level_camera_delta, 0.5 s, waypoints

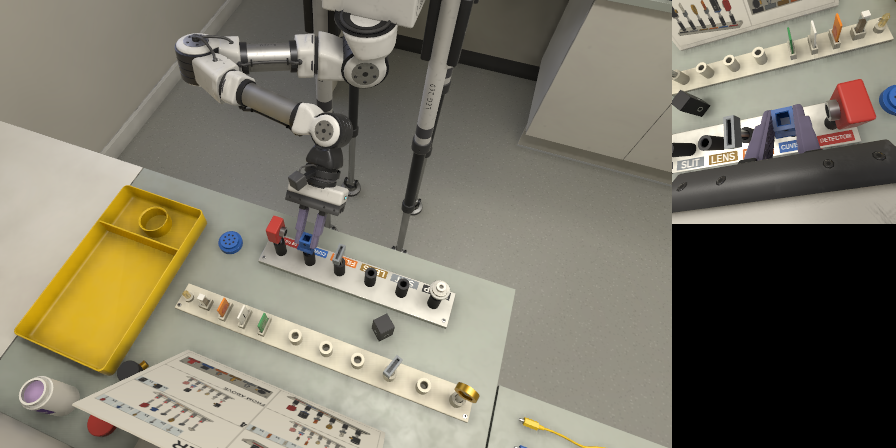R -71 790 426, -24 72 -65, -93 1 36, 23. Base. Camera 903, -1 86 50, 100 1 0

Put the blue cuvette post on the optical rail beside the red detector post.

R500503500501500500514 B500500500
